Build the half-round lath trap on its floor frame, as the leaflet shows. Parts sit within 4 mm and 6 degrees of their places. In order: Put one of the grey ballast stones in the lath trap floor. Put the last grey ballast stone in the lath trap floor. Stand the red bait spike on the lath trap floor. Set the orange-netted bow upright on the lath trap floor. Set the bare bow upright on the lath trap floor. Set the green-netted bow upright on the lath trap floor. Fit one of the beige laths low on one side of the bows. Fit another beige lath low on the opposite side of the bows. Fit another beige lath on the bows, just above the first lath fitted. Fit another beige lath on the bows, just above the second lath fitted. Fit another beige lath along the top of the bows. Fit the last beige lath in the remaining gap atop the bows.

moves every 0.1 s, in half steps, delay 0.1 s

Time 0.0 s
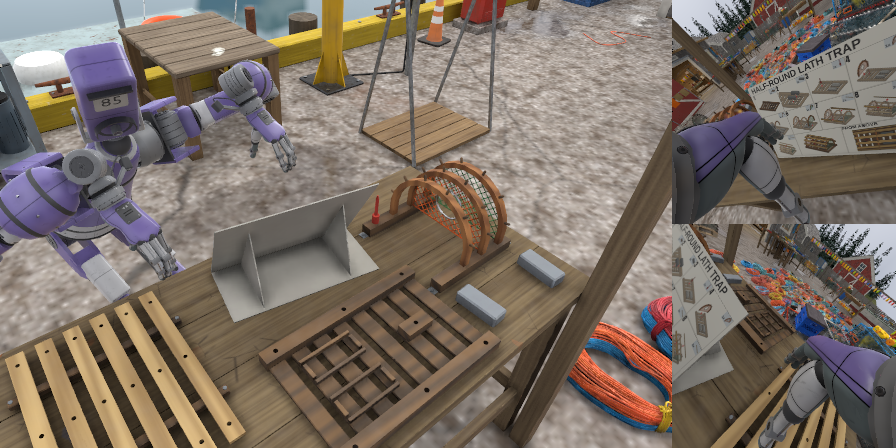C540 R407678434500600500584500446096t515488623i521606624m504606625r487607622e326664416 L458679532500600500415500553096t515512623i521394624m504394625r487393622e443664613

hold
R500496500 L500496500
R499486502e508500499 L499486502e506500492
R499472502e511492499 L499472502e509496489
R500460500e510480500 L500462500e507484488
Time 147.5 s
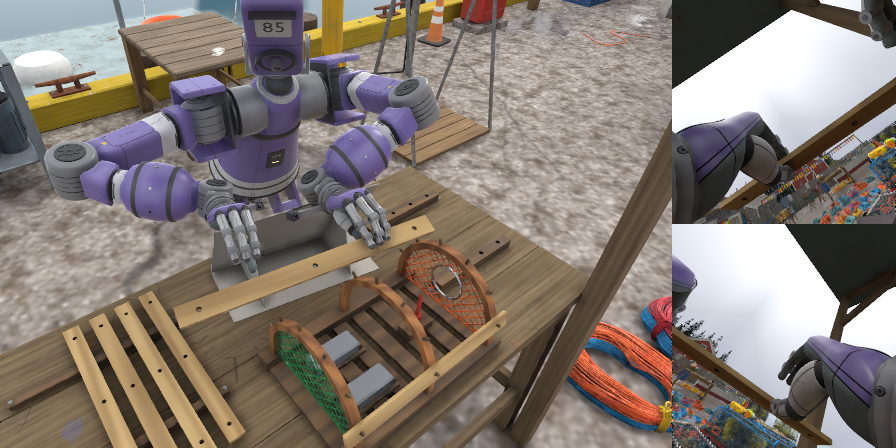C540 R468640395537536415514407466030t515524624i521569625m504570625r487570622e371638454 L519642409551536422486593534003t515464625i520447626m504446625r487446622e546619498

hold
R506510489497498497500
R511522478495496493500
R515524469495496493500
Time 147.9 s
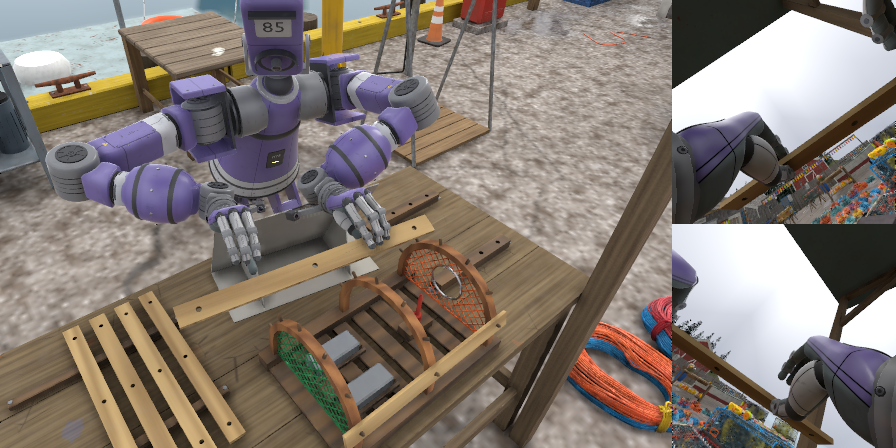C540 R468641394538535414513406468030t515524624i521569625m504570625r487570622e372638453 L519642409551536422486593534003t515464625i520447626m504446625r487446622e546619498

R515520466t500502500i500498500m500498500r500496500
R515516466t500505500i500496500m500495500r500494500
R514512470r500494500
R510506482t500504500i500496500m500495500r500494499
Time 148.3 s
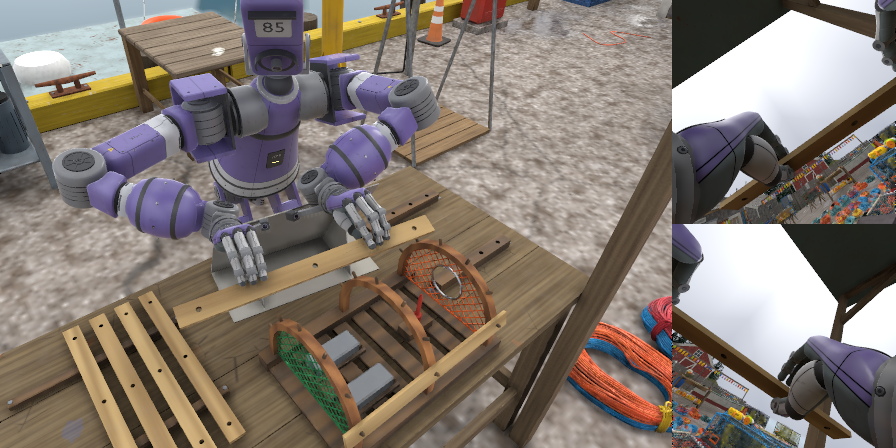C540 R471645387539532414511405470024t515527624i521566625m504566625r487565622e376640450 L519642409551536422486593534003t515464625i520447626m504446625r487446622e546619498

Rt500504500i500496500m500495500r500494500
Ri500496500m500495500r500494500
Rt500504500i500496500m500495500r500495500
Rt500504500i500496500m500495500r500494500
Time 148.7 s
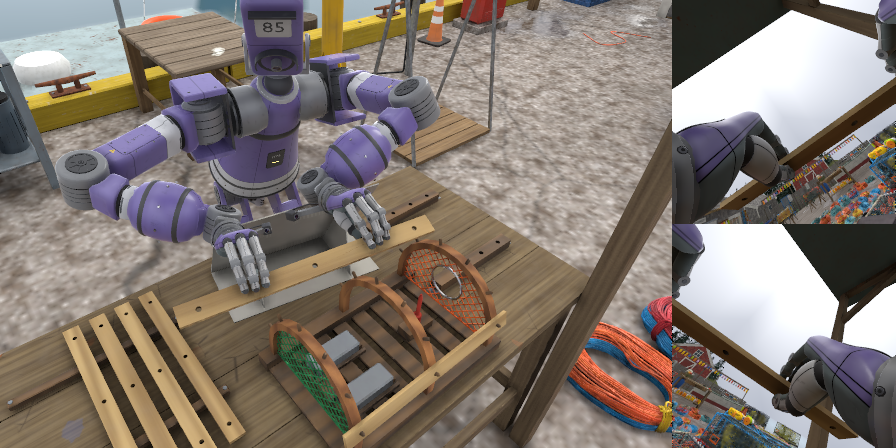C540 R472645385540532414511405470014t515532624i521562625m504560625r487558622e378640449 L519642409551536422486593534003t515464625i520447626m504446625r487446622e546619498

Rt500504500i500496500m500495500r500494500
Rt499504500i500495500m500495500 Li500512495m500502499
Rt499499500i500495500m500495500r501499499
Ri500495500m500495500
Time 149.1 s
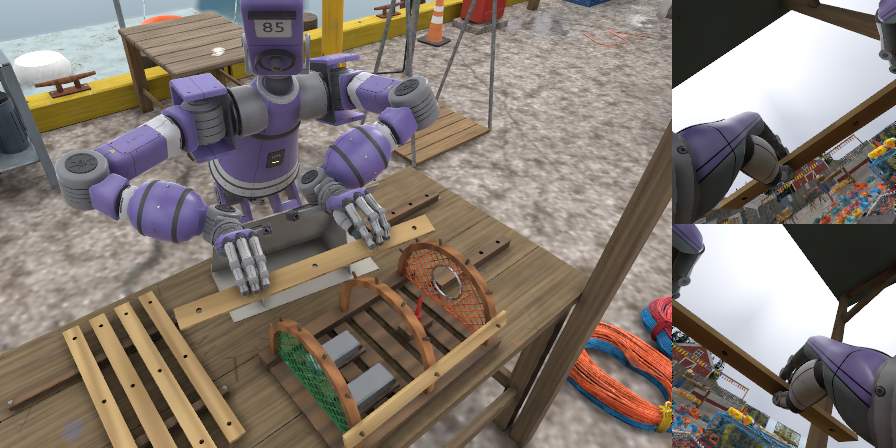C540 R472645385539532414511405470006t515534625i521556625m504555626r487553623e378640449 L519642409551536422486593534003t515464625i521447626m504446625r487446622e546619498

Ri500495500m500500499
Rt501509498i500498499m500499499r500499500
R500500500506500502500t502516495i499496497m500498498r500499500 L500500503505500504500
R503502503513498506500t502522493i499493496m501494498r500498499 L502502504512498507500
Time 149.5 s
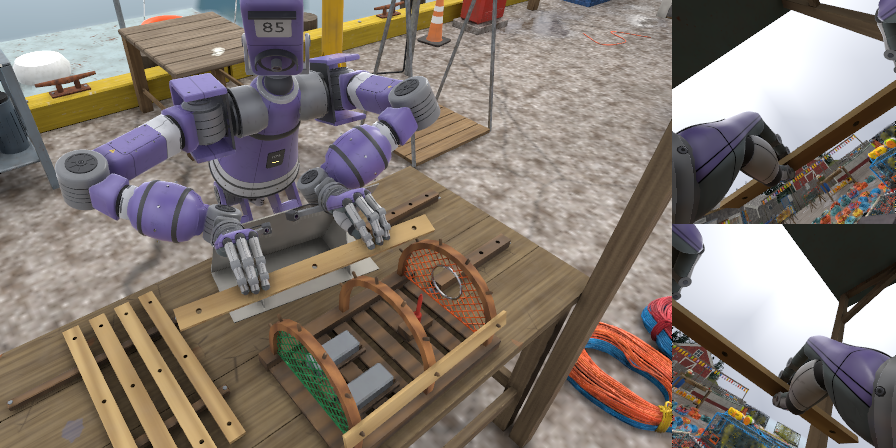C540 R472645385539533414511406469005t515534625i521553625m504553625r488553622e378640449 L519642409551536422486593534003t515464625i522447626m504445625r487446622e546619498

R507508511521496509500t502520493i499491496m501494497r500497498 L506508515521496512500
R509516520528494513500m501493497r500496498 L508514525528496513500e517486517
R513528534534494515500t502518494 L511522537533494514500e519480521
R516536541534494515500r501497499 L512526546534494515500
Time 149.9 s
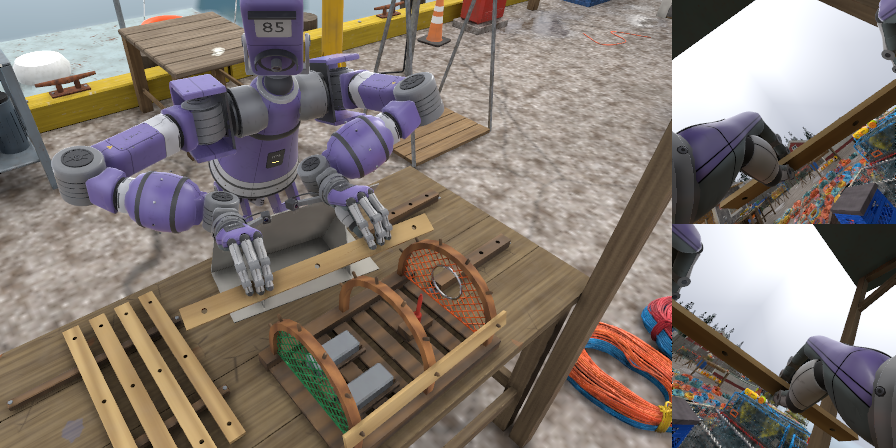C540 R474648388539549422519413455003t515535624i521553625m505553625r487553621e376638450 L520645413550552430478585548003t515464625i522447626m504445625r487446622e548617500

R516544547537492515500e501480498 L511534553537492518500
R516544549537492515500 L511538556537492518500
R515544551537492518500 L509542559536492519500
R514546553536490519500 L509542559536492519500e523502519
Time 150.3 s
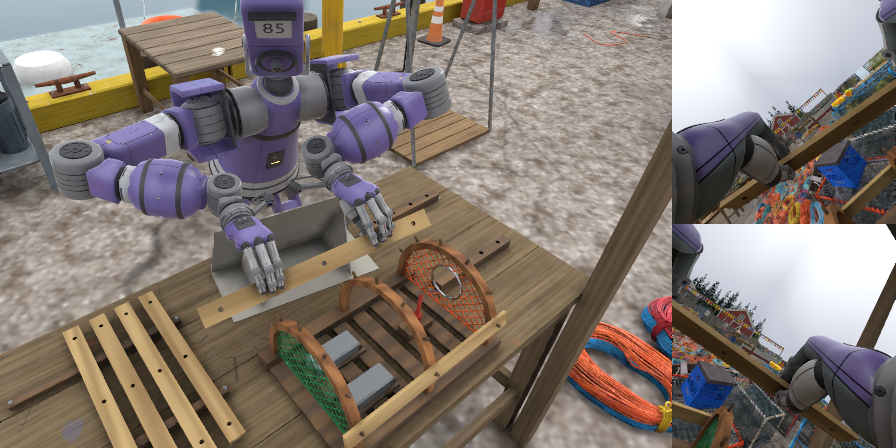C540 R477658399536571440531430436003t515535624i521553625m505553625r488553622e376635450 L522653425546573449467567566003t515464625i522447626m504445625r487446622e553615504

R513546554535490521500 L508548560535490521500e520504516
R513548557534492522500 L508552563534490522500
R514550555532492524500 L508556563532490524500
R513548554532492524500 L508554560529490524500
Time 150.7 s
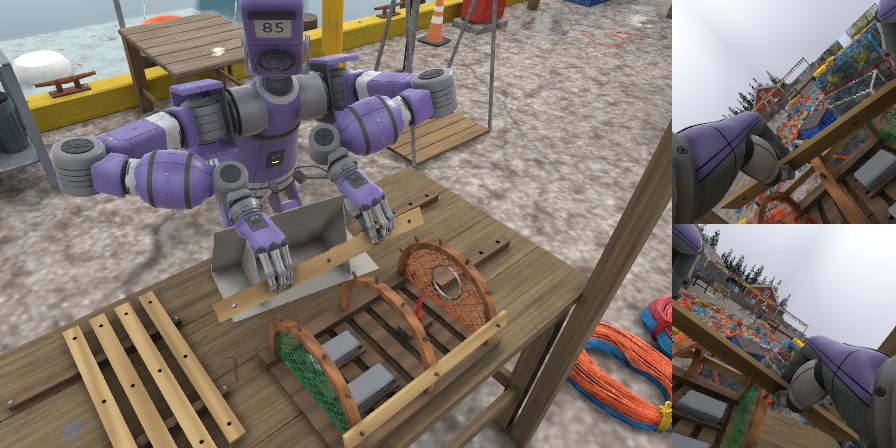C540 R479669411527588461544453424003t515535624i521553625m505553625r488553622e379632449 L523664439536589472454543578003t515464625i522447626m504445625r487446622e558617508

R511550553531492525500 L508558560530490527500
R511550553530492527500 L505560561530492527500
R511552553530492527500 L505564561530492527500e531526525
R512556551528492526500 L506566559528492526500
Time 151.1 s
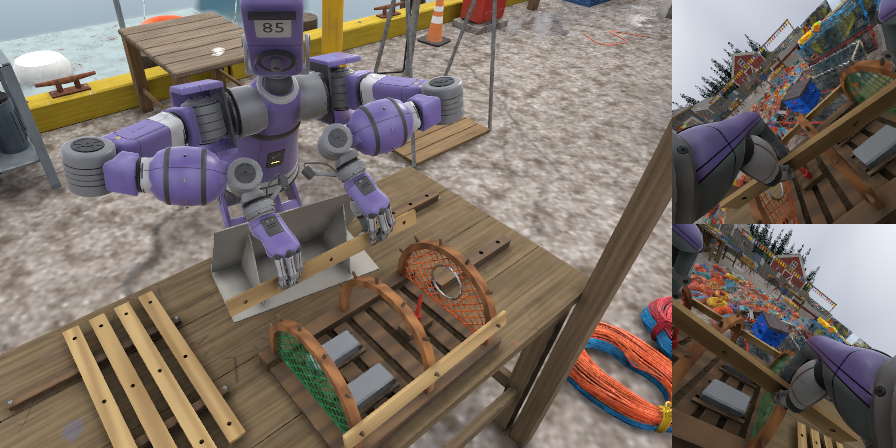C540 R481680423511598482555479419003t515535624i521553625m505553625r488553622e385629445 L524677452520598494444517581003t515464625i522447626m504445625r487446622e565623513

R511564553530492527500 L506574562528490528500
R512568551530494527500e557498477 L505578561528492528500
R515576545530494527500e563502477 L507586555530492527500
R515578535527494524500e568506480 L509584543528492526500
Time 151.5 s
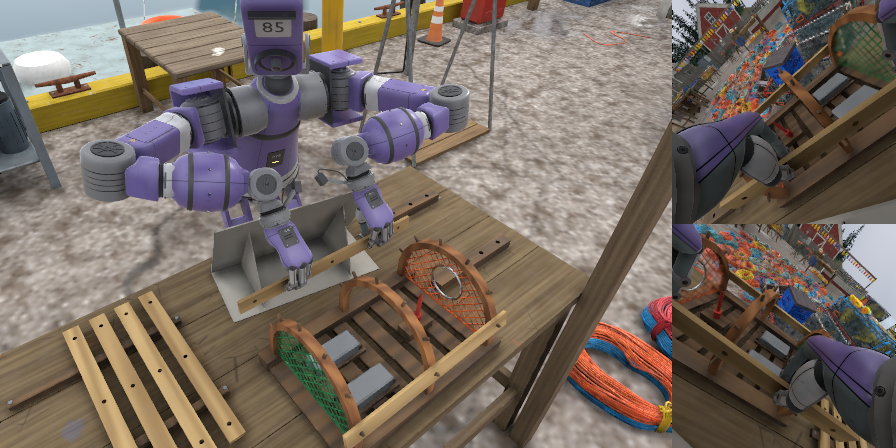C540 R483693434493600504561507421003t515535624i521553625m505553625r488553622e396628441 L525692466501599515439489578003t515464625i522447626m504445625r487446622e571631519

R515574520524494522500e558516483 L510578526524494522500
R516560503519496515500 L512562507517496517500
R515546491511498509500 L513546493511498509500
R513532487t501518493i500492497m500492496r500496498 L512530489
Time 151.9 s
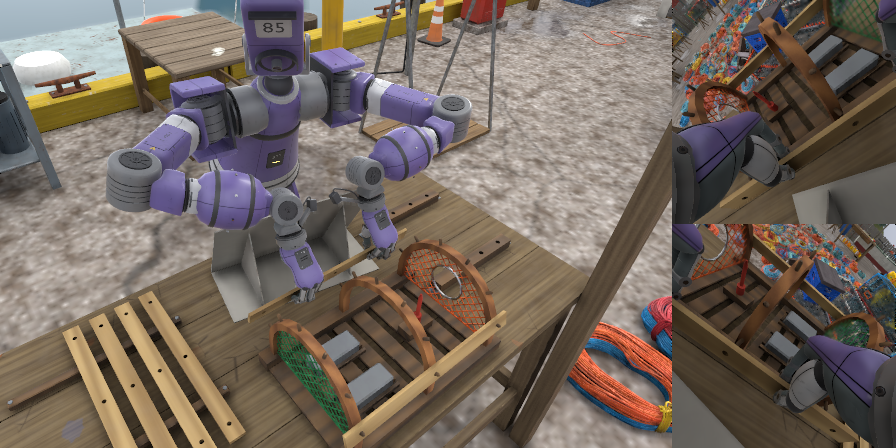C540 R485707438478596519562528426003t515535624i521553625m505553625r488553622e408631437 L526707471486594530439468572003t515464625i522447626m504445625r487446622e574641524

R508516491 L506516492
hold
hold
hold
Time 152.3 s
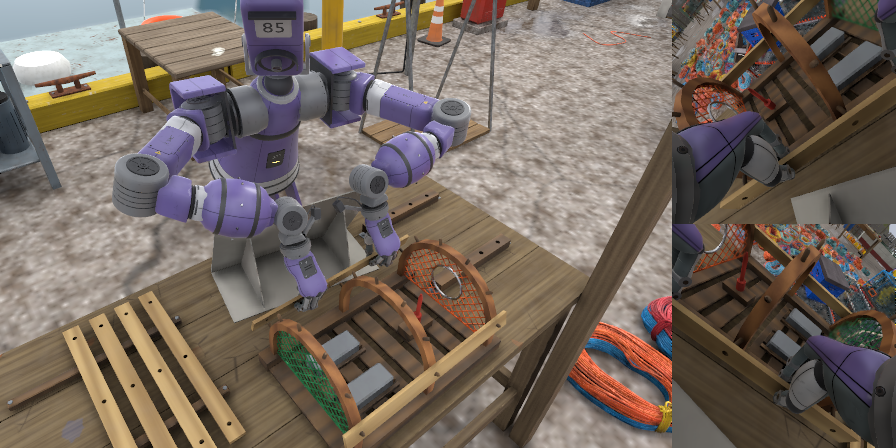C540 R487710437478596519562529427003t515535624i521553625m504553625r487553621e411633436 L528710470486594531439467572003t515464625i522447626m504445625r487446622e574643524

R501500498498502499500 L501500496498498499500
R501500496497502497500 L502500494497498497500
R502502494495500496500 L502500494495500496500
R502502494495500496500 L502500494495500496500t504477491i498511496r501506497
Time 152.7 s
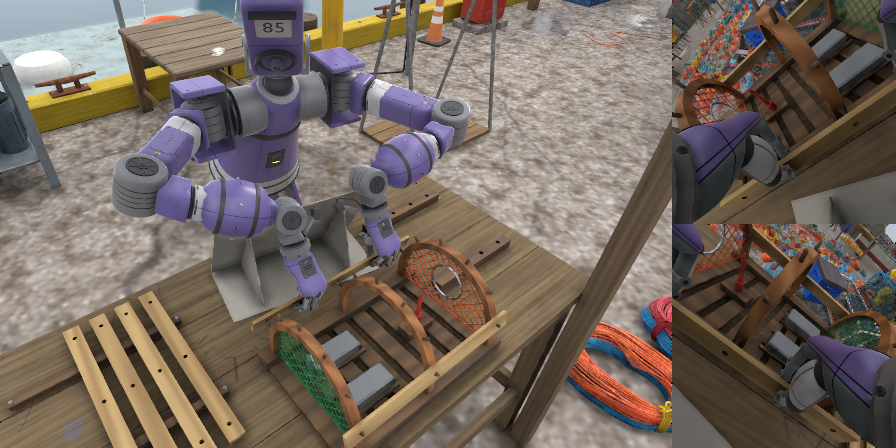C540 R487710436479596518562527426003t515535624i521553625m504553625r487553621e410633436 L528710469487595530438469572003t515464625i522447626m504445625r487446622e574643523

R505502494 L504502493
R508502491 L508504491
R508502491 L508504491
R506502492 L508502491
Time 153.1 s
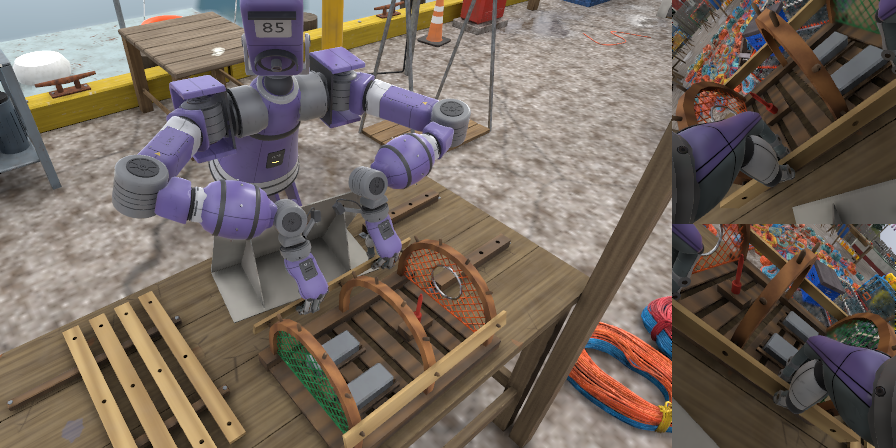C540 R488711434480597516562525426003t515535624i521553625m504553625r487553621e410634436 L529711467488595528438471573003t515464625i522447626m504445625r487446622e574643523

R504502495
L501500498
hold
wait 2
R504500495 L504502495e498492496
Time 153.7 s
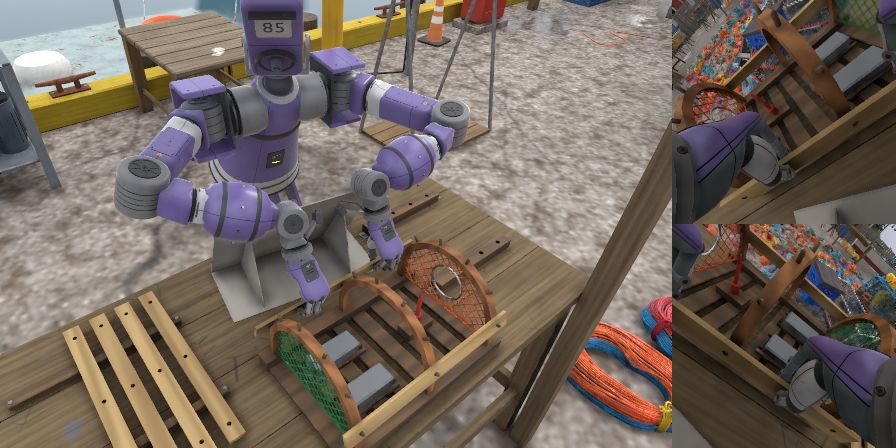C540 R489711434480597516562525426003t515535624i521553625m504553625r487553621e411634436 L530711466488595528438471573003t515464625i522447626m504445625r487446622e574644523

R508502491 L506502492
R509504489 L509502489
R508504491 L508502491
L505502494
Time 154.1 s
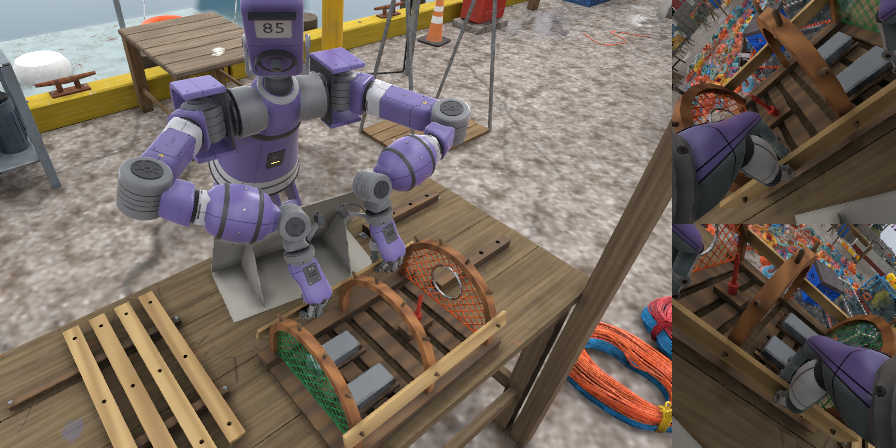C540 R490712432480597516562525426003t515535624i521553625m504553625r487553621e412635436 L531712465488595528438471573003t515464625i522447626m504445625r487446622e574643523

hold
Li499512496r500505498
hold
Rt501514496i499495498m500494497r501497499 Lt503482494i499509497m500502500r501504498
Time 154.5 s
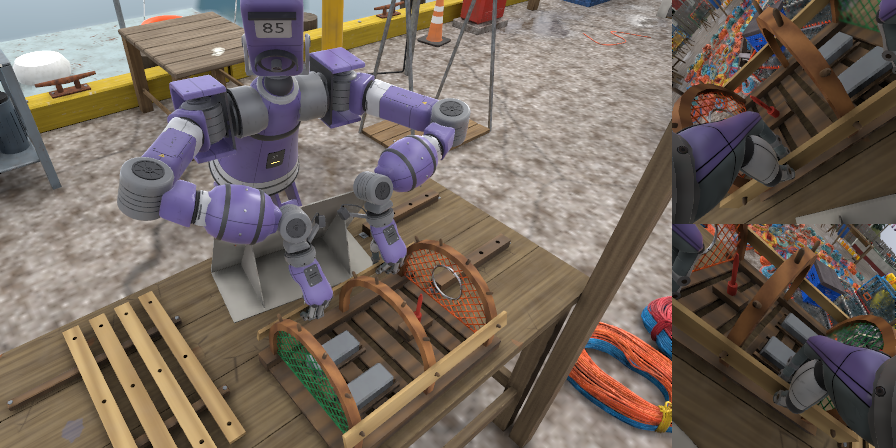C540 R490712431480597516562525426003t515535624i521553625m504553625r487553621e413635436 L531712464488595528438471573003t515464625i522447627m504445625r487446622e574643522

Rt500505499i500498499m500498499r500499500 Lt501494498i499503499m500501500r501501499
Rt500499500i500501500m500501500r500501500 Lt500501500i499499500m500499500r501499500
Rt500499500i500501500 Li500497500r500499500
Rt500499500i500502500m500502500r500502500 Lt500501500i500497500m500497500r500498500
Rt500498500i500503500m500503500r500503500 Lt500501499i500493501m500497500r500497500
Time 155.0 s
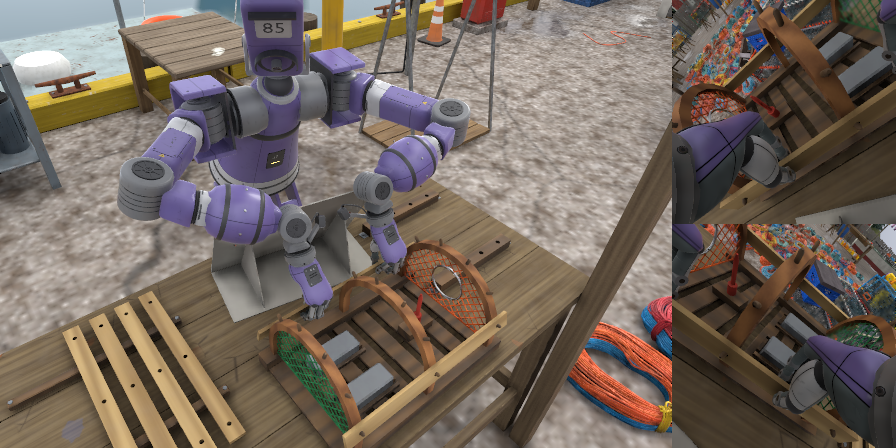C540 R490712432480597516562525426006t515533625i521554625m504554625r487554622e413635436 L531712464488595528438471573006t515467626i522447626m504445625r488445622e574643522

Rt500495499i500507500m500507500r500507500 Lt500503499i500496498m500494500r500493500
Rt500494500i500509501m500510500r500508500 Lt500507499i500486499m500491500r500491500
Rt500497500r500508500 Lt500505499m500493500r500492500
Ri500504500 Lt500502500i500491500
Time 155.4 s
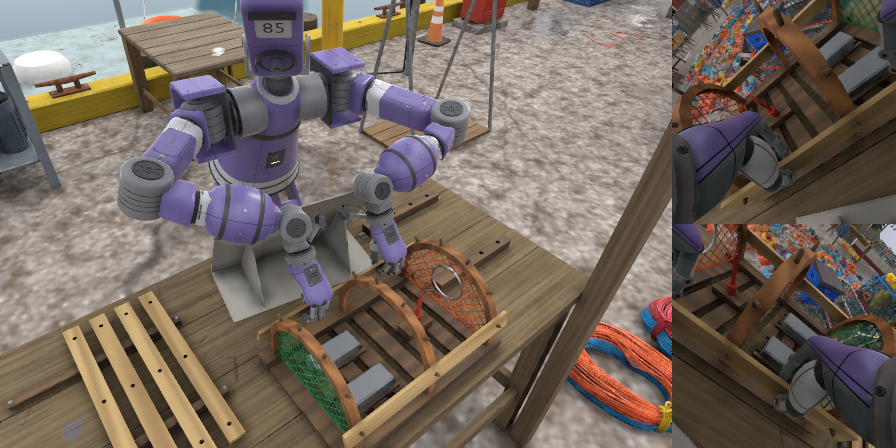C540 R490712431480597516562525426014t515530624i521559625m504559625r487559621e413635436 L531712464488595528438471573012t515469625i521445626m504440625r488440622e574643522

Rr500503500 Lt500499500i499498500
hold
Li500501500
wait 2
R505482497e504484501 L500498500
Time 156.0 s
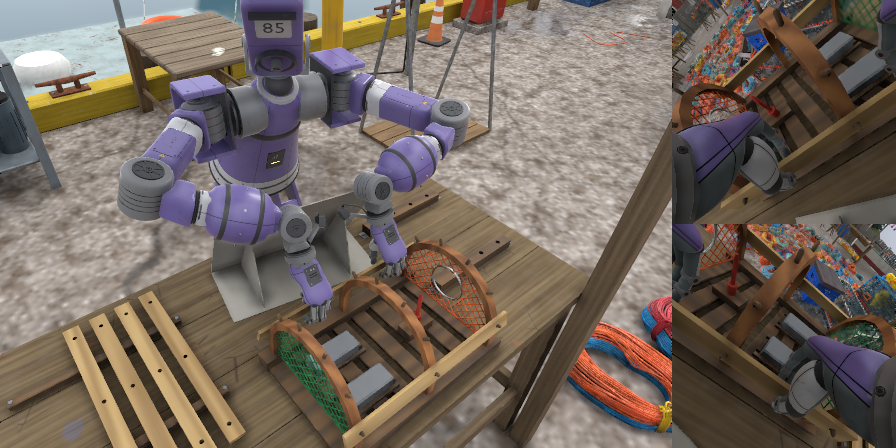C540 R490712432480597516562525426022t515528624i521565625m504565625r487566621e413635436 L531712464488595528438471573023t515472624i521434625m504434625r488434622e573643522

R508460494t500498500i500503500m500503500r500503500 L500494497
R512438489498502499500t500492500i500508500m500508500r500508500 L500492497
R507428488498508499500t500489500i500511500m500511500r500511500 L501492498
R491416480497520497500m500508500 L503488497
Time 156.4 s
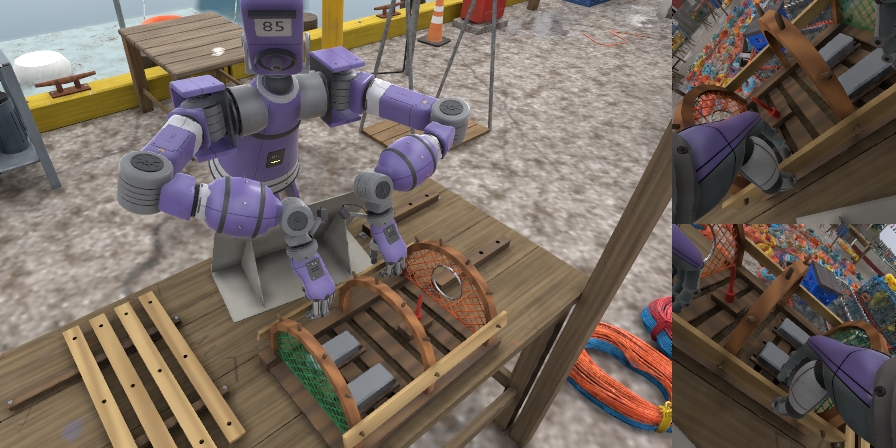C540 R492705430481597516562525425028t515525625i521568625m504569625r487569622e413631436 L531711464488595528438471573023t515472624i521435625m504434625r488434622e573642522

R468414469494530498500e469456513 L501486496
R442430460494536498500 L501484496
R424448457494538498500 L501482496
R409466454493540496500 L502480494
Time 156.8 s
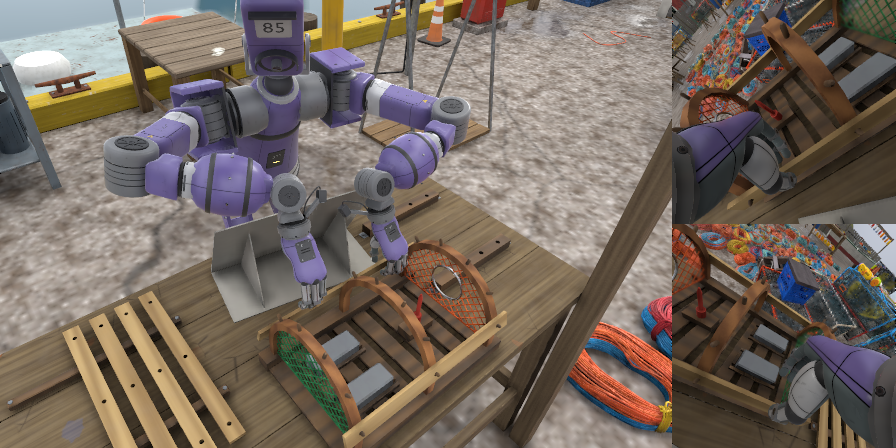C540 R486689424486598516547521414044t515517624i521577625m504577625r487577622e407623438 L532708463488595528438471573023t515472624i521435625m504434625r488434622e573641522

R400478452493540496500 L502480494
R397490452493538496500e419514530 L502480494
R393498451494538498500e420512535 L502480494t500503500i500497500m500497500r500497500
R396504454494536498500 L502480494t500508500i500492500m500492500r500492500
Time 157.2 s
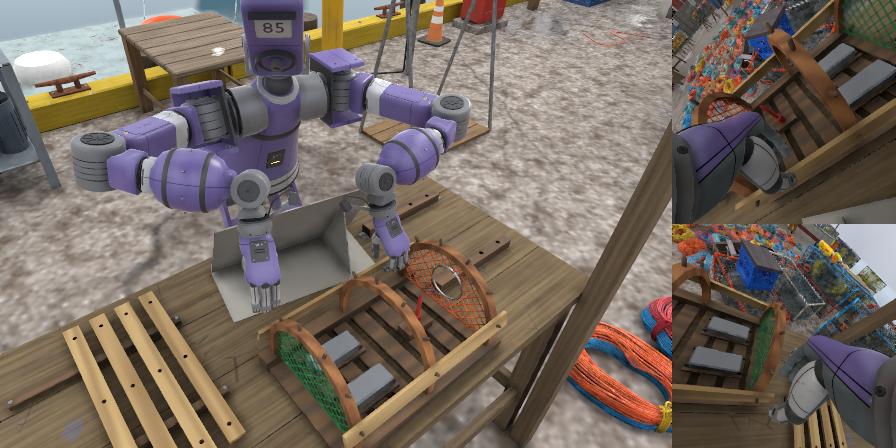C540 R467683415493599514521515403045t515517624i521577625m504577625r487577622e390625444 L532704462488595528438471573023t515472624i521435625m504434625r488434622e573639522

R396510457494536498500 L501480496t500511500i500489500m500489500r500490500
R393512454493536496500 L502476494t500508500m500492500
R392518456494536498500 L499476494
R393522457494538498500 L498474496
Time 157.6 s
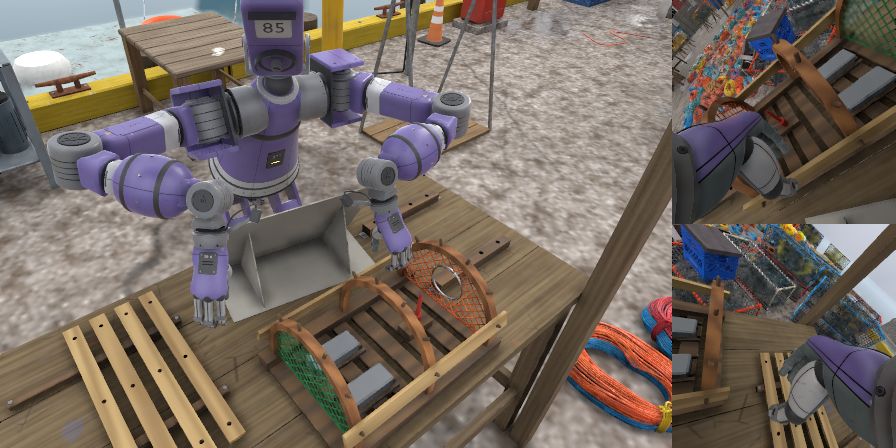C540 R448685407498599511499511401045t515517624i521577625m504577625r487577622e375630452 L533700461488595528438471573040t515481624i521425625m504425625r488425622e573637522

R398526461493536499500 L495474496498500499500
R395530461493538499500 L495474493
R395532461491538498500 L494474495498502499500
R399538462493536496500 L494478495
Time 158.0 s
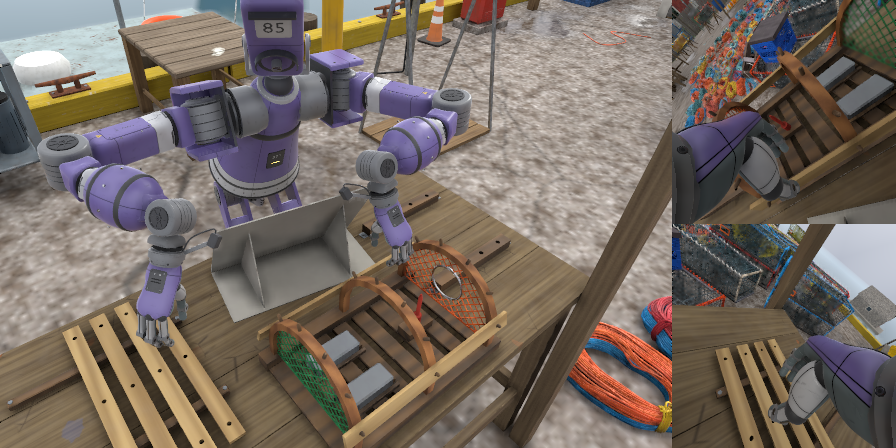C540 R423690397503600506470507405045t515517624i521577625m504577625r487577622e366636460 L532694460488596527438472573045t515483624i521423625m504423625r488423622e573635521

R401544463494538498500 L494482495
R401550466493540499500 L495482493497500500500
R407556468491538498500 L495484493e495484496
R415568472491538498500 L497486495
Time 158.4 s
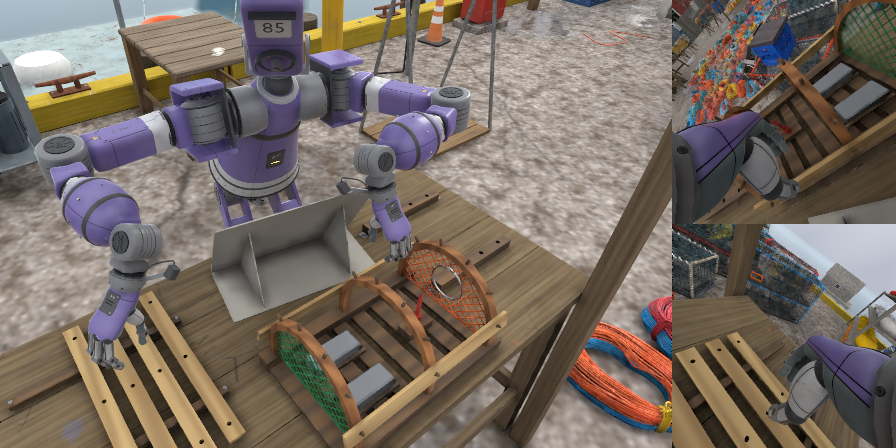C540 R402699389506600500445503416045t515517624i521577625m504577625r487577622e361640464 L531690458489596526438473574045t515483624i521423625m504423625r488423622e572633520

R425578475491538498500 L495488496
R447588483493532499500 L498490496498498499500
R469586490494524498500 L499492494
R488572496496514499500 L500494497
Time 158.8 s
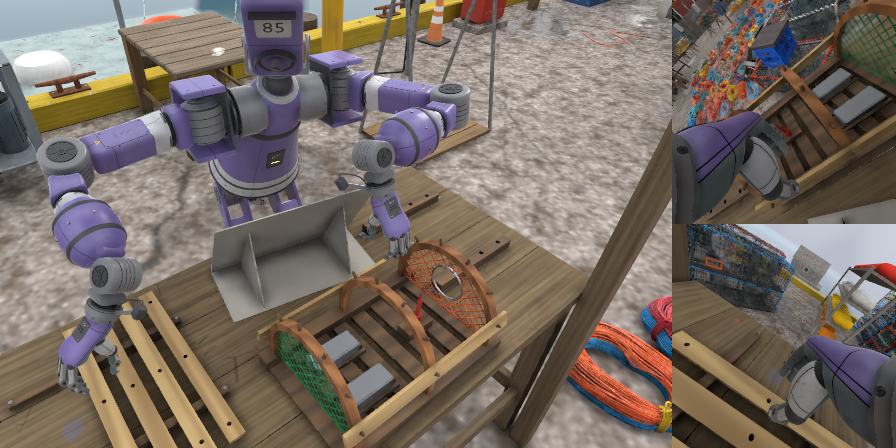C540 R387715383506600493425500433045t515517624i521577625m504577625r487577622e362642463 L530687457489596525438473574045t515483624i521423625m504423625r488423622e571630520

R496552499e520502475 L500496497
R500524500e512500489
R500508500500500500500e504498495
hold
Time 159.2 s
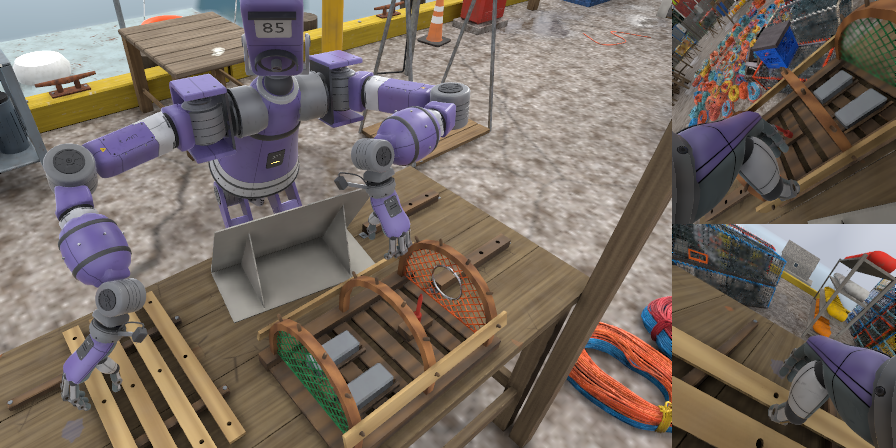C540 R385726383506599491421500438045t515517624i521577625m504577625r487577622e366643459 L530686457489596525437474573045t515483624i521423625m504423625r488423622e571630519

hold
hold
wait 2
R501510498
R501520498502500501500t500504500i500498500m500497500r500497500
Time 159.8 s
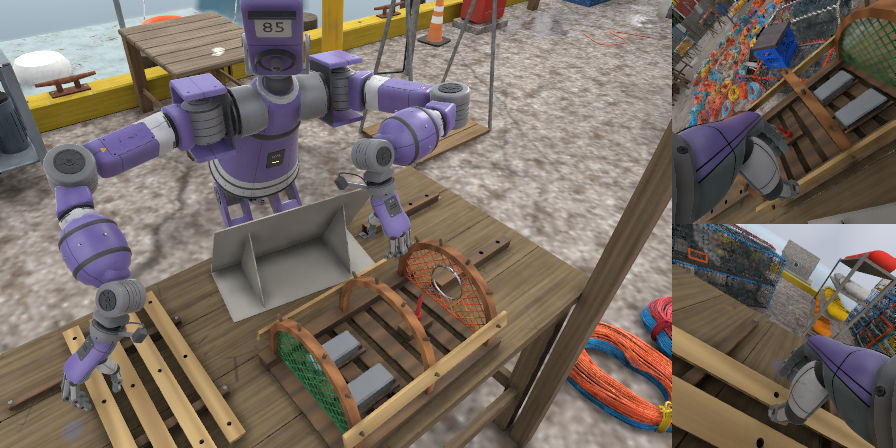C540 R385726383506599491421500438045t515517624i521577625m504577625r487577622e366643459 L530686457489596525437474573045t515483624i521423625m504423625r488423622e571630519

R500526500t500507500i500496500m500495500r500495500
R500526500i500496500m500495500r500495500
R500516500t500505500i500496500m500495500r500495500
Rt500499500i500496500m500495500r500495500
